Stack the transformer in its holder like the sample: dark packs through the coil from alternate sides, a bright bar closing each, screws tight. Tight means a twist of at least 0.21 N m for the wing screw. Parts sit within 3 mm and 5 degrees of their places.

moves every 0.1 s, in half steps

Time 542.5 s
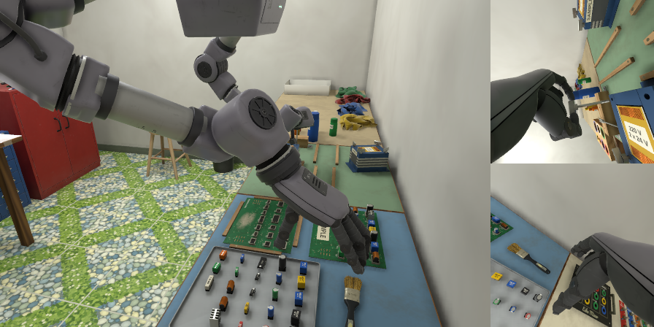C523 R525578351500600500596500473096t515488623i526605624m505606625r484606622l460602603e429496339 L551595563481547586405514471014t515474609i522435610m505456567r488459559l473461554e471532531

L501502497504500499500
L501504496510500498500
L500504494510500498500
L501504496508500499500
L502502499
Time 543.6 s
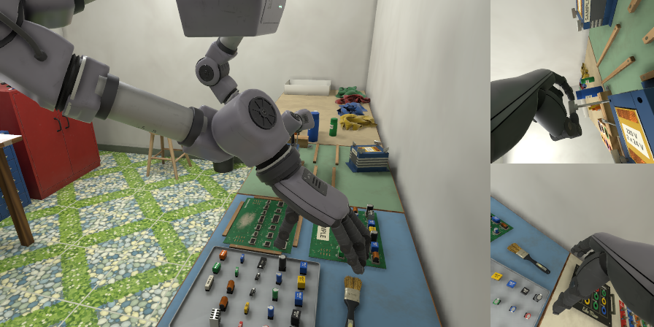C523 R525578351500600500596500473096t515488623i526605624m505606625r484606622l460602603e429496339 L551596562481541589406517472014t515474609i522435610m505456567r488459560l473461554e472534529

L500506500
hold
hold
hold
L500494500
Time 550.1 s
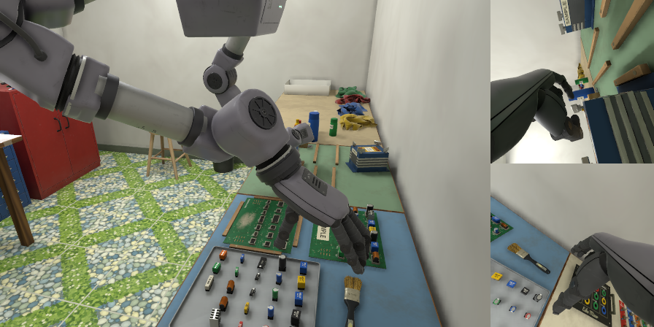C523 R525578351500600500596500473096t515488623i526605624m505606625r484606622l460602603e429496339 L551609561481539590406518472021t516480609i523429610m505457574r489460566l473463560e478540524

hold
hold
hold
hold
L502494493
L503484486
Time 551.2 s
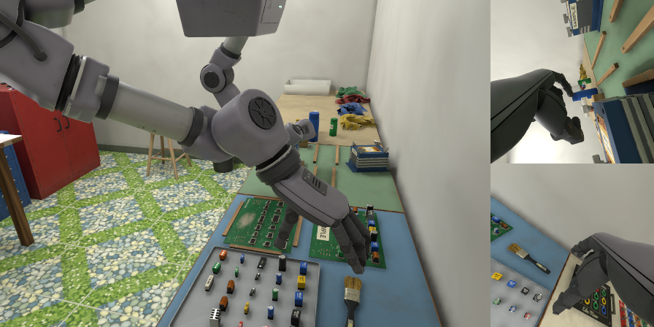C523 R525578351500600500596500473096t515488623i526605624m505606625r484606622l460602603e429496339 L552604558481539590406518472025t516482609i523426610m505457574r489460566l473463560e476539523

L498492505500504500500t500498500i500501500
L496484512498508501500t500494500i500504500
L490482521495514504500t500491500i499508500
L488484526493520505500t500490500i499510500
L488486526492522503500t500501499i500501499
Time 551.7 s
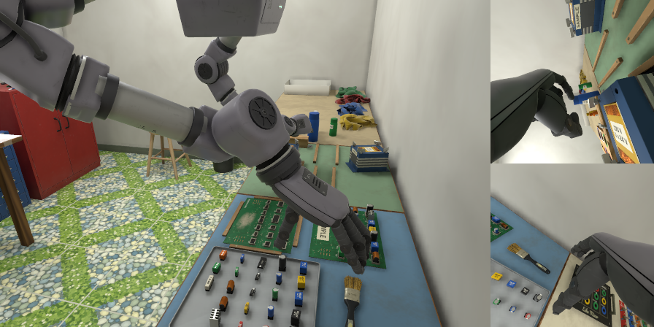C523 R525578351500600500596500473096t515488623i526605624m505606625r484606622l460602603e430496339 L550600563491542590403515483012t516472609i523434610m505457574r489460566l473463560e471533530

L491490522494520502500t500498498i500503498m500500498r500499498l500500498
L494494517497514503500t500505500i500503500m500499500r500499500l500500499
L495496510497508503500t500499500m500500501r500500501l500500501
L498498505498504501500t500497501m500500501l500500501
Lt500496500
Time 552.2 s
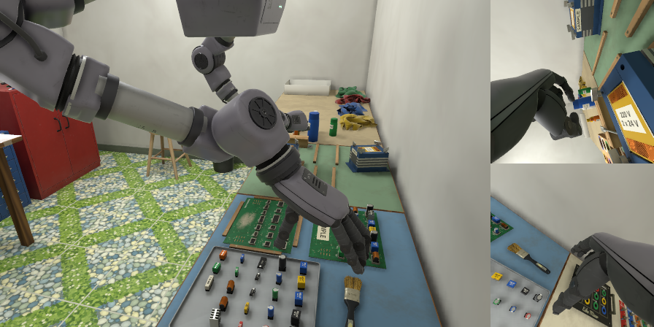C523 R525578351500600500596500473096t515488623i526605624m505606625r484606622l460602603e429496339 L549599567499544590401513492011t516473609i522437610m505457574r489460566l473463560e468525539

Lt500496500
Lt500498499i499504499m500500499r500500499l500500499
Lt500501500i500501500m500500499r500500499l500499500
Lt500500499i500501500m500500499l500499500
Lt500499500i500498500m500500501r500500501l500500501
L501500502m500500501r500500501
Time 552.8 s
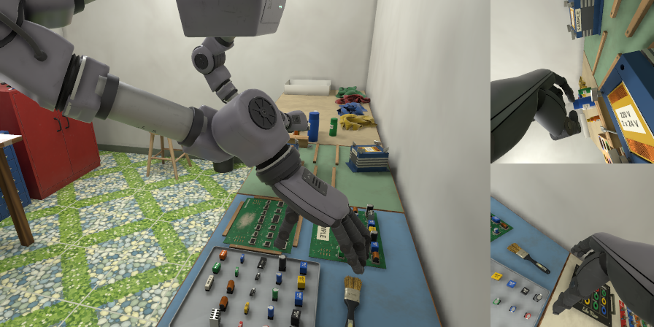C523 R525578351500600500596500473096t515488623i526605624m505606625r484606622l460602603e429496339 L549599567499544590401513492008t516470608i522438609m505457574r489460566l473462560e468525539

Li500499500l500501500
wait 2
B500501500
B496509500
B490521500
B486531500
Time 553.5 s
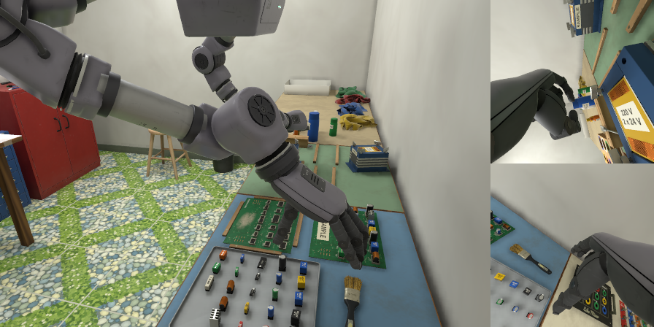C523 R524578354500600500596500473096t515488623i526605624m505606625r484606622l460602603e429496343 L549599570499544590401513492007t516469608i522438609m505456574r489460566l473463560e468525543

B486532500
L500500500 B490523500
hold
hold
hold
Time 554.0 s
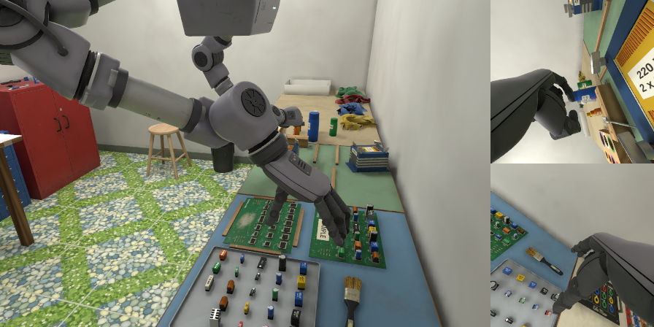C523 R523578365500600500596500473096t515488623i526605624m505606625r484606622l460602603e427496354 L547599582499544590401513492007t516469608i522438609m505456574r489460566l473463560e466525554

hold
hold
hold
L496504508498506501500
L492508520497514503500
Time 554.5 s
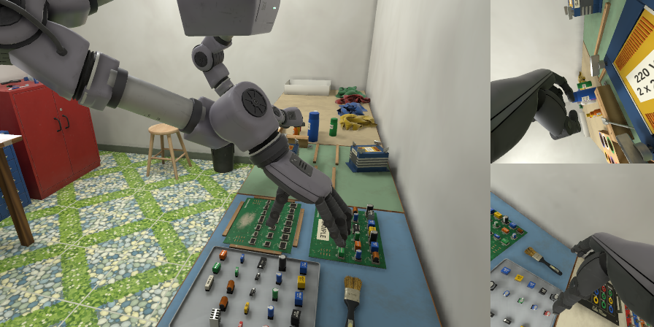C523 R523578365500600500596500473096t515488623i526605624m505606625r484606622l460602603e427496353 L547600582500545589401513494007t516469608i522438609m505456574r489460566l473463560e466524555

L486518533494522507500
L483530540492530507500
L480542550491540510500
L476552558490548512500
L477556560490546514500
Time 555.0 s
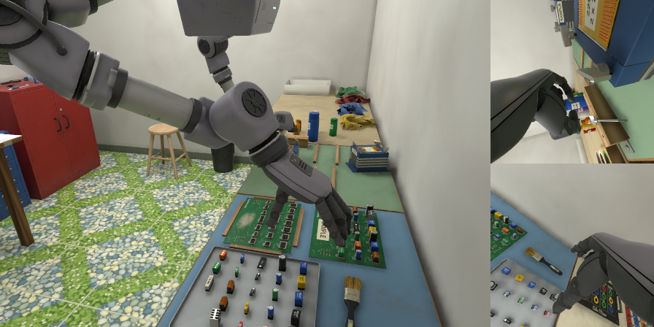C523 R523578365500600500596500473096t515488623i526605624m505606625r484606622l460602603e427496353 L543608592521550584402506521007t516469608i522438609m505456574r489460566l473463560e471514571

L479556554491542516500
L481554547493536515500
L485548540495528510500
L492538524496518506500
L495526510498508505500
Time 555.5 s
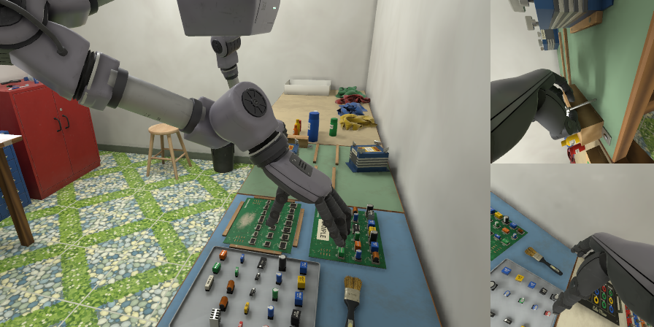C523 R523578365500600500596500473096t515488623i526605624m505606625r484606622l460602603e427496353 L539623605542558570415497553007t516469608i522438609m505456574r489460566l473463560e482515578

L497514503499502503500
hold
hold
hold
L500510500
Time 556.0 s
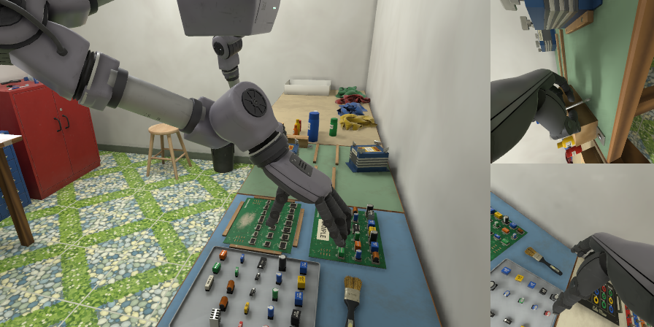C523 R523578365500600500596500473096t515488623i526605624m505606625r484606622l460602603e427496353 L539625605542559569416496554007t516469608i522438609m505456574r489460566l473463560e483516578

L501522497499498503500
L504524499
L505518502
L503510503
hold
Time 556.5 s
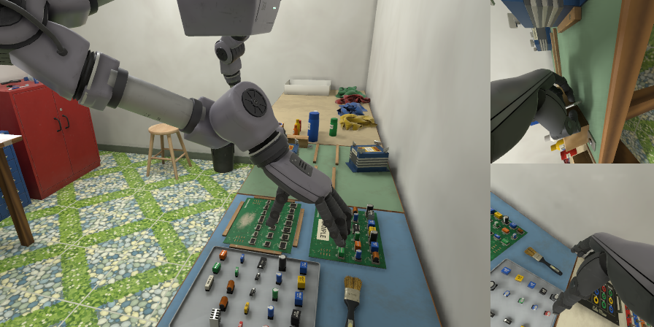C523 R523578365500600500596500473096t515488623i526605624m505606625r484606622l460602603e427496353 L540630606541560569416496553007t516469608i522438609m505456574r489460566l473463560e485521575

hold
Lt500499500i500501500
Lt500495500i500504500
Li500504500
Li500505500
Lt500498500i500505500
Lt500498500i500505500
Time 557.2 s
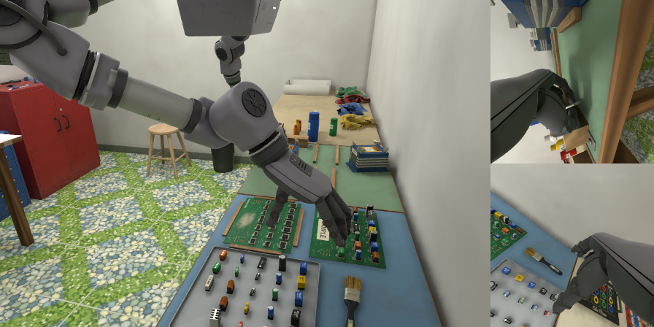C523 R523578365500600500596500473096t515488623i526605624m505606625r484606622l460602603e427496353 L540630606541560569416496553000t516465608i522444609m505456574r489460566l473463560e485521575

Lt500498500i500505500
Lt500497500i500505500
Lt500499500i500502500
Lt501495497i500504496m500500499r500500499l500500499
Lt502489494i500510493m500500497r500500497l500500498
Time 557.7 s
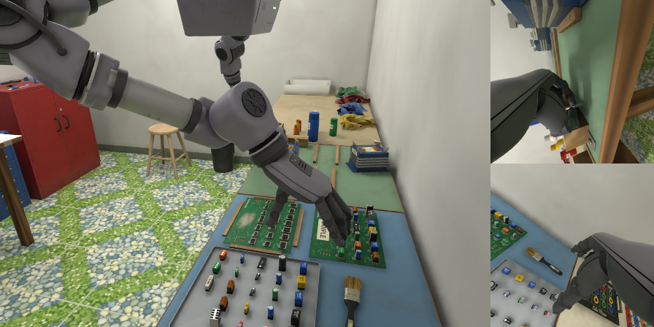C523 R523578365500600500596500473096t515488623i526605624m505606625r484606622l460602603e427496353 L540630606541560569416496553000t516463608i521448610m505456574r489460566l473463559e485521575

Lt502485491i499514490l500500497
Li499513492m500500497r500500497
Lt503486494i499513492m500500497r500500497l500500498
Lm500500497r500500497l500500498
Lt504486493i499513491m500500497r500500497l500500498
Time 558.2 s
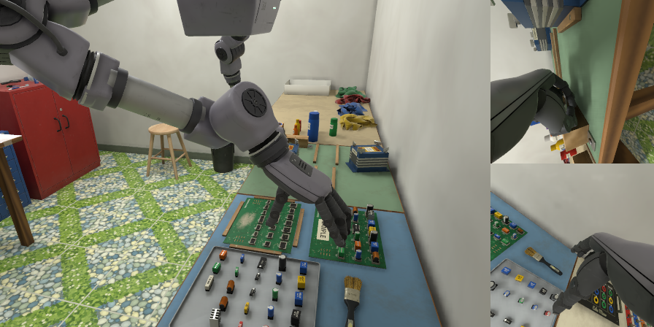C523 R523578365500600500596500473096t515488623i526605624m505606625r484606622l460602603e427496353 L540630606541560569416496553000t514459607i521450609m505456569r489460561l473463556e485521575

Lt504485492i499514490m500500497r500500497l500500498
Li499515489m500500497l500499498
L500494500m500500497r500499497l500499498
L500484500t504485491m500500497l500499498
L500474500t504484491l500499498
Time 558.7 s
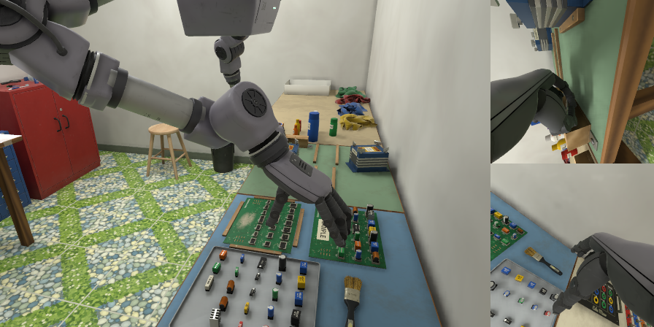C523 R523578365500600500596500473096t515488623i526605624m505606625r484606622l460602603e427496353 L540628605541560569416496553000t514459608i521450610m505456565r488459557l473462553e484519576

L500468500m500499498r500499499
L500470500r500498499l500499499
L500474500l500499499
L500482500
Ll500499500
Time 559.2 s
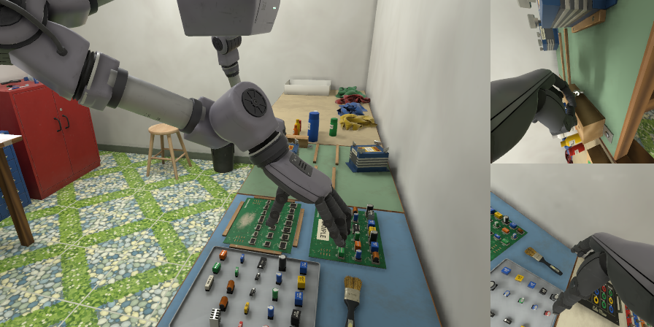C523 R523578365500600500596500473096t515488623i526605624m505606625r484606622l460602603e427496353 L540621605541560569416496553000t514459608i521450610m505455563r488457556l472460551e482512580

L500498500
hold
hold
L502490493
L506480481
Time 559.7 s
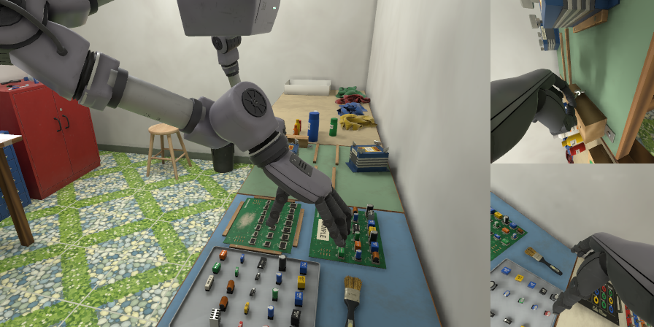C523 R523578365500600500596500473096t515488623i526605624m505606625r484606622l460602603e427496353 L540620605541560569416496553000t514459608i521450610m505455563r488457556l472460551e482511581

L510472462
L515470448
L515472443
L515476448
L512482462
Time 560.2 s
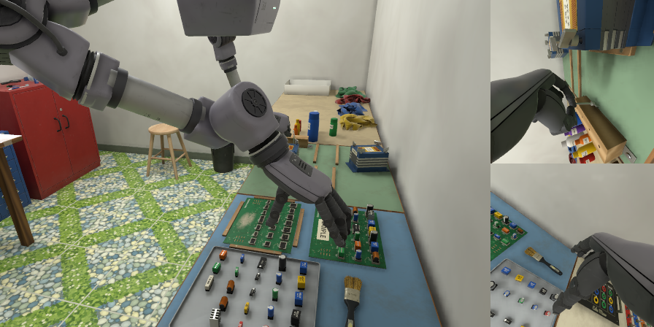C523 R523578365500600500596500473096t515488623i526605624m505606625r484606622l460602603e427496353 L543612592540560569415495553000t514459608i521450610m505455563r488457556l472460551e477506581

L508488476
L504494488
Lt504486492i499513490m500499499r500499499l500500499
Lt503491495i499509493m500499497r500499498l500499498
Lt502496498i500505497r500499498
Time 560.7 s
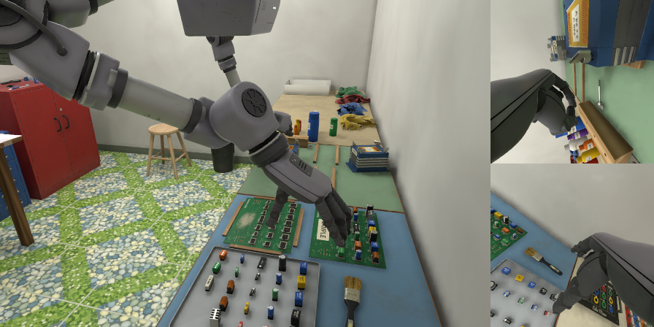C523 R523578365500600500596500473096t515488623i526605624m505606625r484606622l460602603e427496353 L544611588541560569416496553000t514459608i521450610m505455562r488457555l472460550e476506580

Lt502498499i500502498m500500499r500501500l500499500
Lt502499499m500501504r500501503l500501503 B498502500
Lm500501505r500502504l500502504 B492508500
L499498503t501499499m500501505r500501504 B482518500
Lm500501504r500501503l500501502 B473527500
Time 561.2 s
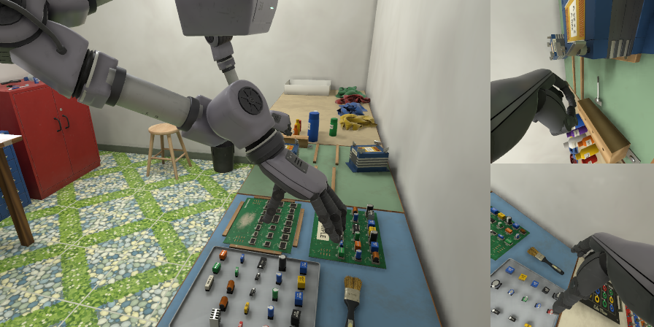C523 R521578369500600500596500473096t515488623i526605624m505606625r484606622l460602603e425496358 L542611592541560569416496553000t515460608i521450609m505455565r488458558l472460553e473506585

Ll500501502 B466535500
B460540500
Li500501499m500500501r500500501 B458543500
B458543500
B461540500
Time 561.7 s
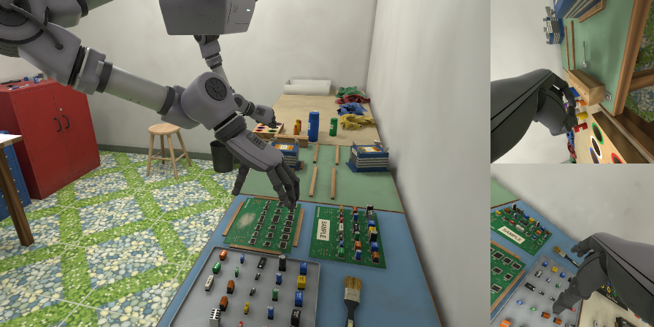C523 R505579397500600500596500473096t515488623i526605624m505606625r484606622l460602603e410496384 L527610620541560569416496553000t515460608i521450609m505456568r488459560l473461555e458505612

B466534500
B473527500
B481519500
B491509500
hold
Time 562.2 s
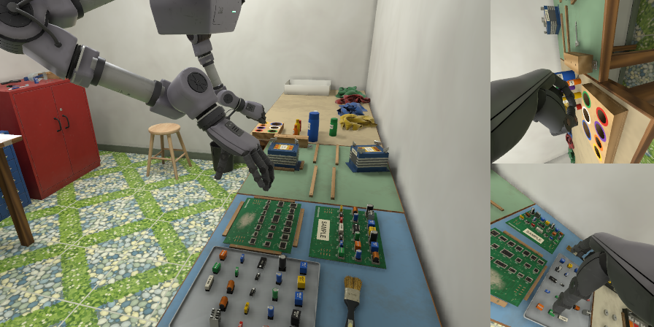C523 R496579413500600500596500473096t515488623i526605624m505606625r484606622l460602603e401496401 L517610637541560569416496554000t515460608i521450609m505456568r488459560l473461555e449505628

hold
L506498487503494501500 B500500500
L507496478508488505500
L512500464510480511500
L518506451511474517500
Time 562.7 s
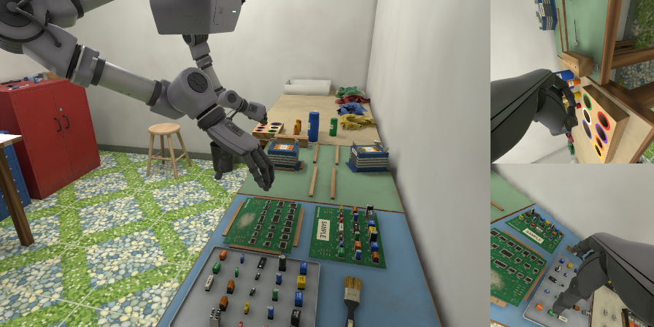C523 R497578413500600500596500473096t515488623i526605624m505606625r484606622l460602603e401496401 L519610632532558575412490546000t515460608i521450609m505456568r488459560l473461555e445509623

L522508443506472528500
L523510440500474536500
L524510438491480544500
L525512433479488548500
L523514434466500547500
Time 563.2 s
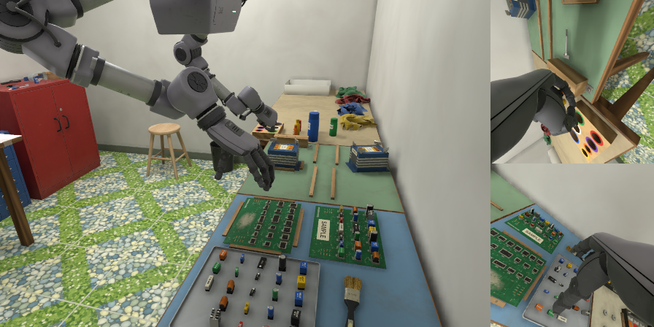C523 R497578412500600500596500473096t515488623i526605624m505606625r484606622l460602603e401496401 L524613615495566575413460529000t515460608i521450609m505456568r488459560l473461555e441526601

L522514437455510540500
L519512442449518529500
L516512445443524519500
L514514450443526508500t501499499
L513516453444528499500
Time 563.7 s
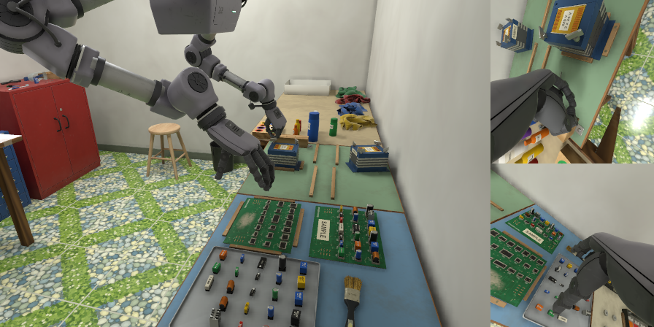C523 R497578413500600500596500473096t515488623i526605624m505606625r484606622l460602603e401496401 L528617599486589544430459559000t515460608i521450609m505456568r488459560l473461555e451526611

L511518455445526490500
L510520462451522484500
L507524468460518483500
L506528475469512484500
L505530483479506489500
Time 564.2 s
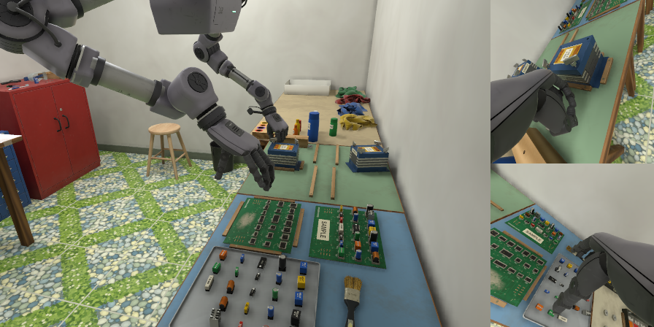C523 R497578413500600500596500473096t515488623i526605624m505606625r484606622l460602603e401496401 L531624584503600501445501583000t515460607i521450609m505456568r488459560l473461555e459523620

L502530495492502495500
L500530500497502497500
L498530501
L499526503
L500524500
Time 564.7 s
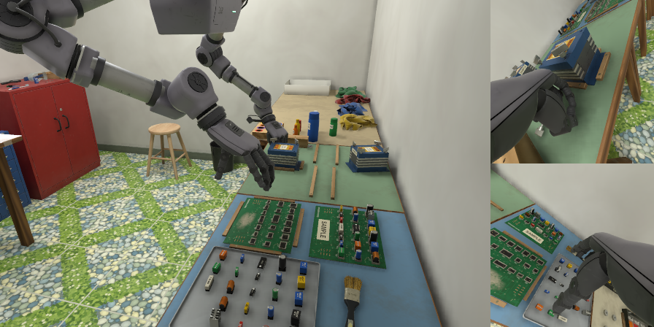C523 R497578413500600500596500473096t515488623i526605624m505606625r484606622l460602603e401496401 L532632583507600497446506584000t515460607i521450609m505456568r488459560l473461555e461528616

L500516500
hold
Lt501496499i500503498
L498502501t502490495i499509494
Lt503485492i499514490m500500498r500500498l500500499
Lt503485492m500500497r500499497l500499498
Lt503487493i499512491m500500498r500500498
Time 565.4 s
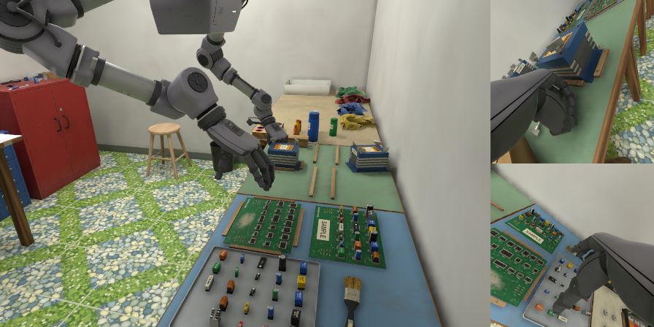C523 R497578413500600500596500473096t515488623i526605624m505606625r484606622l460602603e401496401 L532634583506600497446506584000t515459607i521450609m505456566r488458559l473461554e462530615

Lt502497498i500501497m500500503r500501503l500501502
Lt501510501i501488500m500500506r500502507l500501505
Lt501515502i502484501m500500506r500502507
Lt500515503m500500506l500501504
Lt500513503r500500502
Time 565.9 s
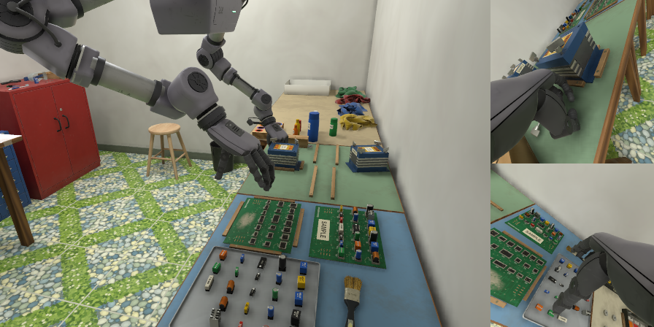C523 R497578413500600500596500473096t515488623i526605624m505606625r484606622l460602603e401496401 L532634583507600497446506584007t516468607i522436609m505456572r489460565l473462558e462530615

Lt499510502m500500502
Lt499509502i500499500
L496498501t499508502
L496490501t500506501
L499484503
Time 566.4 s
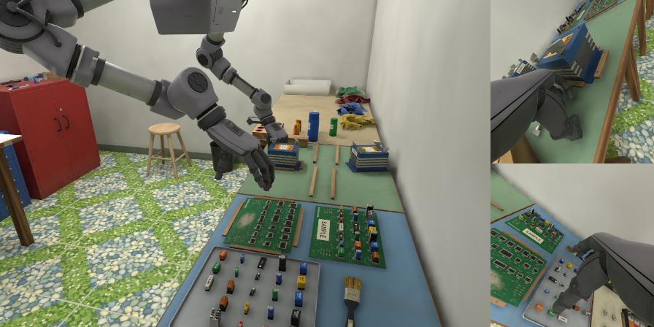C523 R497578413500600500596500473096t515488623i526605624m505606625r484606622l460602603e401496401 L532633583506600497446506584018t515478609i523433610m505456574r489460566l473463559e461529616

L503482501t500497500
L502486499t500495500
hold
hold
L500500500
hold
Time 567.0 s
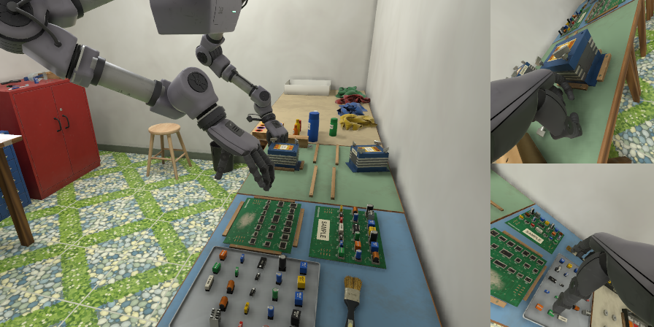C523 R497578413500600500596500473096t515488623i526605624m505606625r484606622l460602603e401496401 L532630583506600497446506584014t516474608i523433610m505456574r489460566l473463559e461527618

L505496502501496502500t500499500i500504500
L515490505501492502500t500497500
L529488509500486500500
L541488513503480501500t500497500
L550492516503474503500t500498499i500504499m500500499
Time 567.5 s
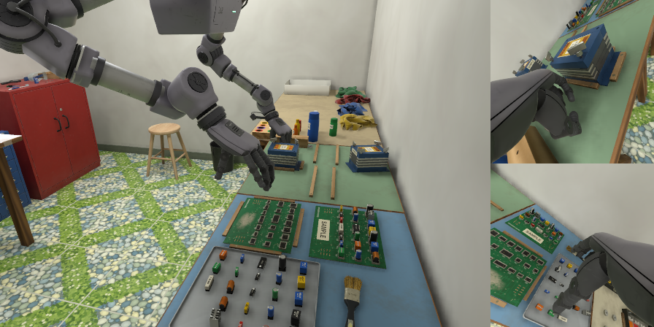C523 R497578413500600500596500473096t515488623i526605624m505606625r484606622l460602603e401496401 L536628585506600498439505579010t516472608i522437610m505456574r489460566l473463559e462527618

L557496517505468502500t500501500i500501500m500500499
L557498517504468501500t500501500m500501500
L550502514503472501500t500499500i500498500m500500501
L539506513503478501500
L526510507503486501500i500499500
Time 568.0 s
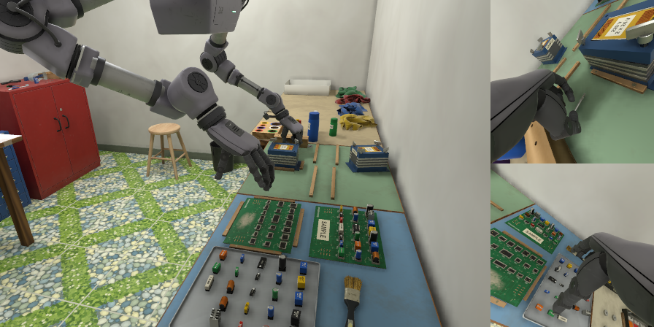C523 R497578413500600500596500473096t515488623i526605624m505606625r484606622l460602603e401496401 L552628589503600502419501559008t516470608i522438609m505457575r489460566l473463559e466533613

L514510503
L504504501502498499500
hold
hold
L500500500
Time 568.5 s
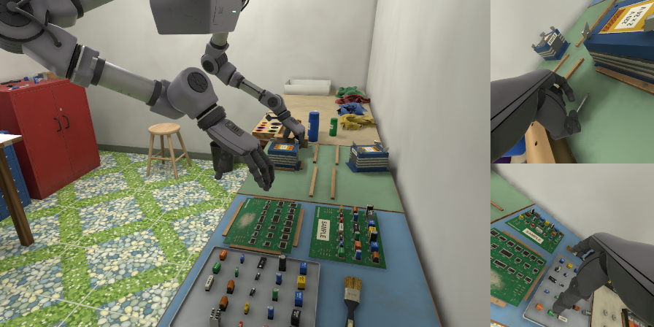C523 R497578413500600500596500473096t515488623i526605624m505606625r484606622l460602603e401496401 L553629590503600503417500556007t516469608i522437609m505456575r489460566l473463559e467535611

L501506502500498500500
L499518503
L498526501500498500500
L498524501500498500500
L500516500
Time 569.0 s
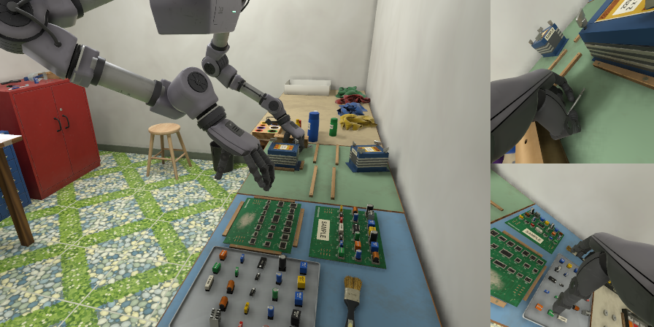C523 R497578413500600500596500473096t515488623i526605624m505606625r484606622l460602603e401496401 L553634590503600503416500555007t516469608i522438609m505456575r489460566l473463559e468537608

hold
Lt500500501
hold
Li500499501
Lt500498501i500502501
Lt500496501i500504501
hold
L498504501t500496500i500505500
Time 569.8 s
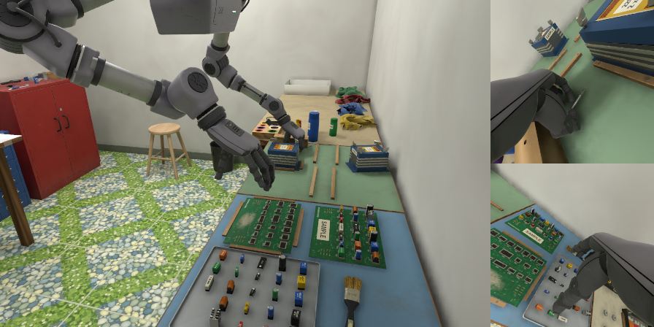C523 R497578413500600500596500473096t515488623i526605624m505606625r484606622l460602603e401496401 L553634590503600503416501555002t516466608i522441609m505456575r489460566l473463559e468538608

Li500505500
hold
Lt500498501i500504501
L498504501500500500500t500502501i500504501
Lt500500499i500501499m500500499
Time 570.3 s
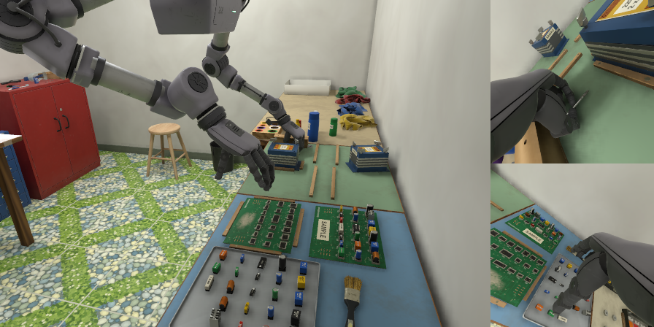C523 R497578413500600500596500473096t515488623i526605624m505606625r484606622l460602603e401496401 L554634590503600503416501555000t516465608i521447610m505456575r489460566l473463559e468538608

Lt500497498i500502498m500500497r500500498l500499498
Lt501494497i500503497r500500497l500500497
Lm500500497
Lt501495499i500504499m500500497r500500497l500500498
Lt500496500m500500497r500500497l500500498
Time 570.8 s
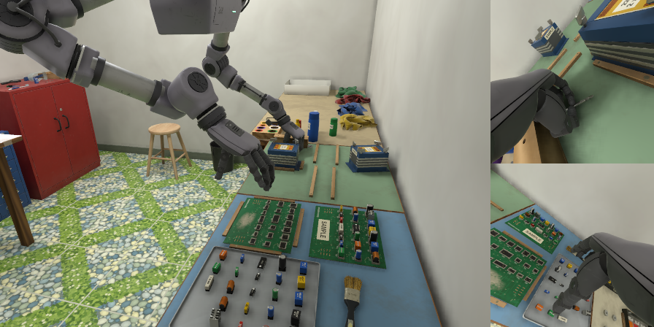C523 R497578413500600500596500473096t515488623i526605624m505606625r484606622l460602603e401496401 L553634590503600503416501555000t516462606i521448608m505456570r489460562l473462556e468538608

Li500504499m500500497l500500498
Lt500496499i500504499m500500497r500500497l500500498
Li500505498m500500497l500499498
L498496501t501496498m500500497r500499497l500499498
L498488501t501495498m500500497l500499498
